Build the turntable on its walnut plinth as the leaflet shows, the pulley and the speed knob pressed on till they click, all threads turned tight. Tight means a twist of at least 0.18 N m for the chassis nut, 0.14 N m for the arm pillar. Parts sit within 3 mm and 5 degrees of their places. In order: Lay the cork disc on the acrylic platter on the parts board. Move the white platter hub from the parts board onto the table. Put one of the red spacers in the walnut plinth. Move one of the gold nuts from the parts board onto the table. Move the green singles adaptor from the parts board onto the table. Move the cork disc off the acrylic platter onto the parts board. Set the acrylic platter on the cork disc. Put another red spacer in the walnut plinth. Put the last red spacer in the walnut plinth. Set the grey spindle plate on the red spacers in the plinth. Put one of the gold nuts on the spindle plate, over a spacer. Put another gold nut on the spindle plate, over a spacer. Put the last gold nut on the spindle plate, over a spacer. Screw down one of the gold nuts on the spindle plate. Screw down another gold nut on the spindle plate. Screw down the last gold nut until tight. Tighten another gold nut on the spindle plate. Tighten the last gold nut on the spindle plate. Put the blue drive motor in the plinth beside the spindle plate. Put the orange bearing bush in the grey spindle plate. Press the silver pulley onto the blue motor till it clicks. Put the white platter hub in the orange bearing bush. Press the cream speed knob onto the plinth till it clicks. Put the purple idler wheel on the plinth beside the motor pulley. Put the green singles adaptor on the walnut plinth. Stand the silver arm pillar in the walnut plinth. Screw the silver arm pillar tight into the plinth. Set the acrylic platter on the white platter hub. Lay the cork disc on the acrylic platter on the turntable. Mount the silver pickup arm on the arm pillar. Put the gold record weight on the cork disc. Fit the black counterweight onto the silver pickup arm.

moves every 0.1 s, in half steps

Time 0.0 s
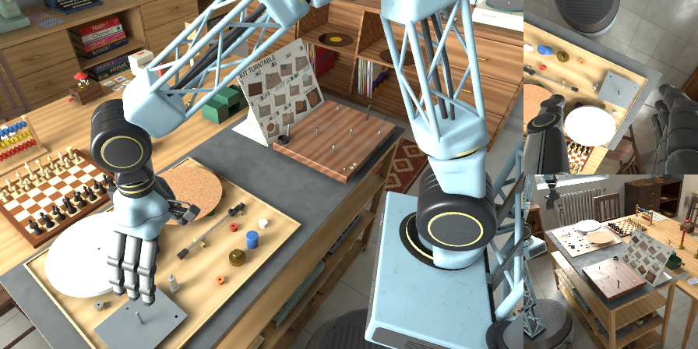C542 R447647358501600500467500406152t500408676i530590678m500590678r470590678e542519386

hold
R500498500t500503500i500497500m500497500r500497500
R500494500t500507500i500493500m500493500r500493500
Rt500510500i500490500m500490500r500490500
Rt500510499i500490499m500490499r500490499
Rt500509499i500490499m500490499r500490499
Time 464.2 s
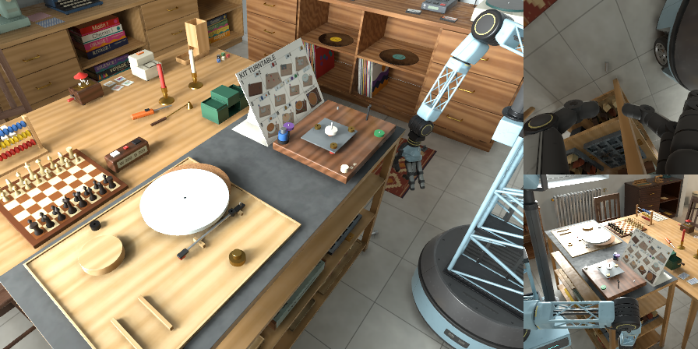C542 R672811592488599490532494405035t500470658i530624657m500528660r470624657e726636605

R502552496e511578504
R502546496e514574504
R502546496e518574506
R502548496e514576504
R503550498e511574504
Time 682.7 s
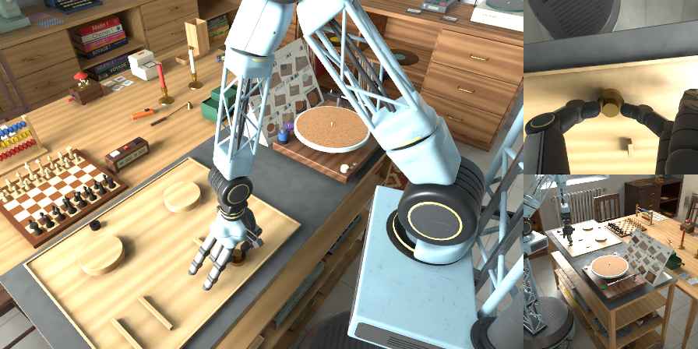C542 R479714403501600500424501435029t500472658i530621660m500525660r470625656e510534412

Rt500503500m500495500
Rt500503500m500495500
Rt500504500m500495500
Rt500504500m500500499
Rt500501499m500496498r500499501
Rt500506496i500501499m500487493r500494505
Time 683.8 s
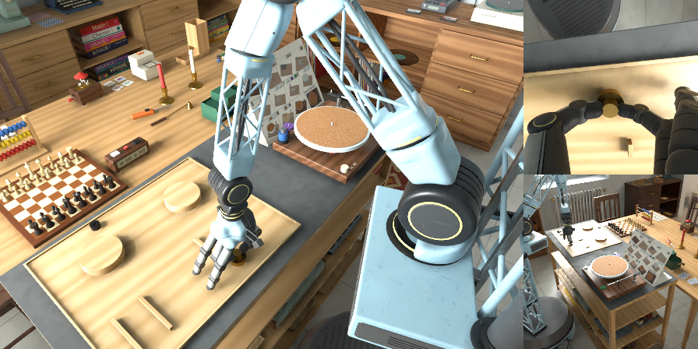C542 R479714403501600500424501435019t500477657i530610668m500519659r470613666e510534412

Ri500493504r500492505
Rr500492505
Ri500497502r500492505
Ri500495502r500492504
hold
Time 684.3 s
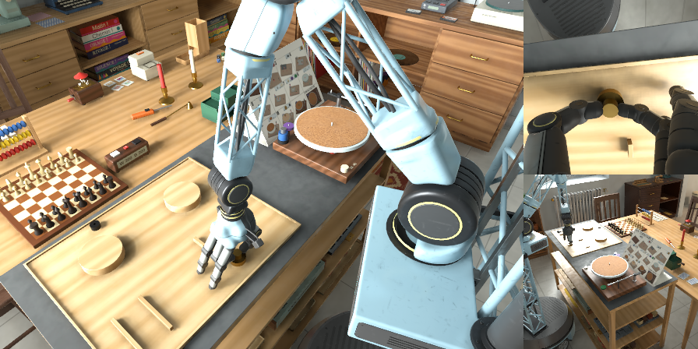C542 R479714403501600500424501435019t500477657i530602673m500519659r470600674e510534412

R498496501
Ri500495502r500496502
Ri500495502r500496502
hold
hold
R502496499
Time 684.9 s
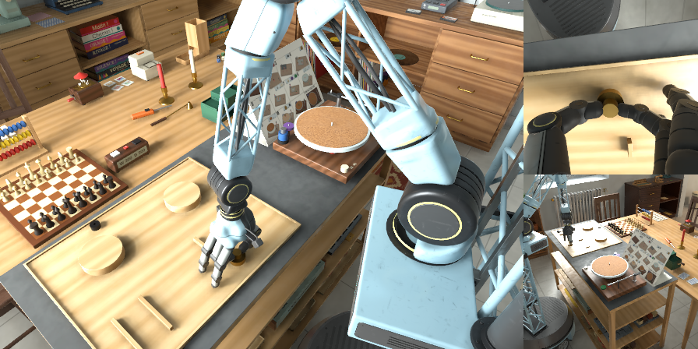C542 R479714404501600500424501435019t500477657i530595676m500519660r470595676e510534413

R500494500
R500490500
R504486505
R514472522
R527456545
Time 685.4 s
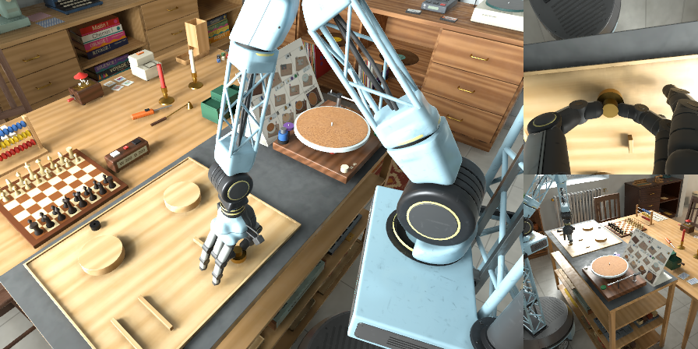C542 R480711405501600500424501435019t500477657i530595676m500519660r470595676e514531415

R542458566
R551470577
R554478582e564482533
R554478585e558480518
R554478585e553480512
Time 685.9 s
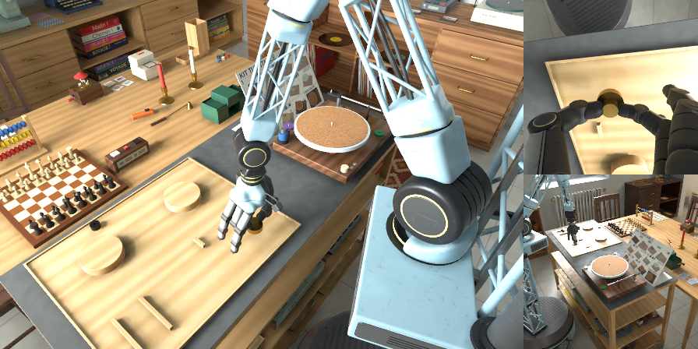C542 R492703423500600500424500435019t500477657i530595676m500519660r470595676e533525424

R556478588e551482510
R556478588e547484509
R557478585e545488508
R555478586e552490515
R554478588
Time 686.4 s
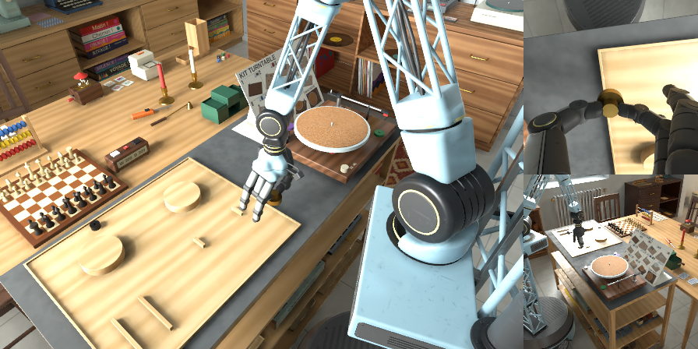C542 R508697448500600499424500435019t500477657i530595676m500519660r470595676e547521428

R555478586
R555478586
R555478586
R555480586
R555480586
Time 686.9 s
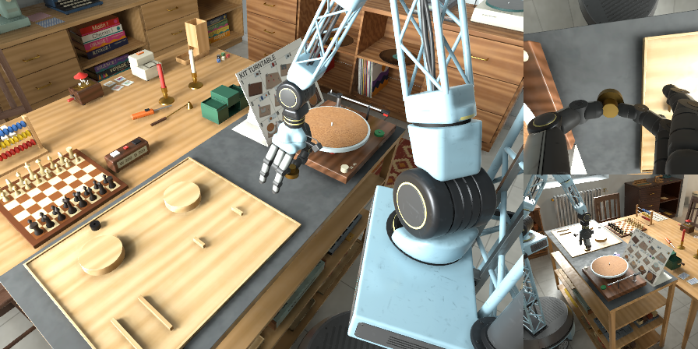C542 R521693469500600499424500435019t500477657i530595676m500519660r470595676e563521436

R557478585
R557478585
R555478586
R554480585
R554478585
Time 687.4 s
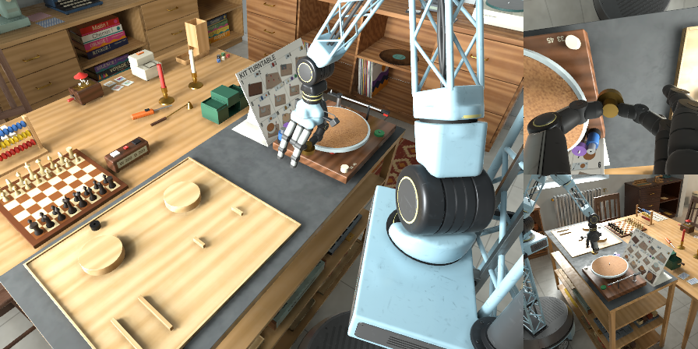C542 R537687494500600499424500435019t500477657i530595676m500519660r470595676e577523441

R555478586
R555478586
R557480585
R557480585
R556482584
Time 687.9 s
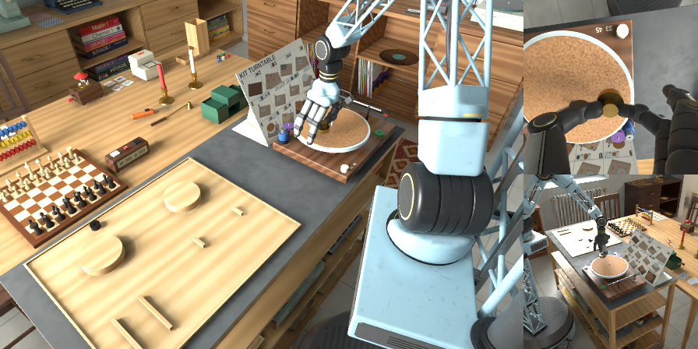C542 R552682517500600499424499435019t500477657i530595676m500519660r470595676e587527448

R550484580
R539498559
R524510537
R516518523
R513518520
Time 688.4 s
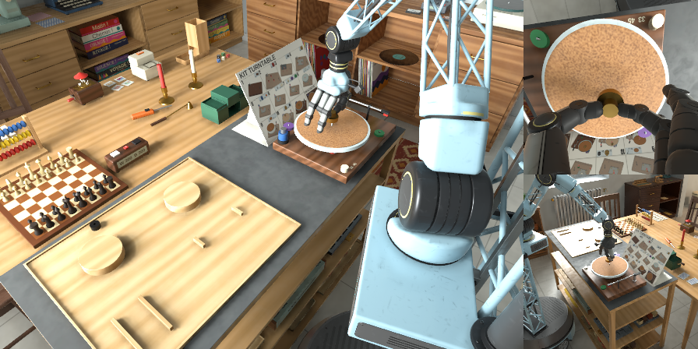C542 R561683531500600499424499435019t500477657i530595676m500519660r470595676e592533454

R509512511
hold
hold
hold
R500502500
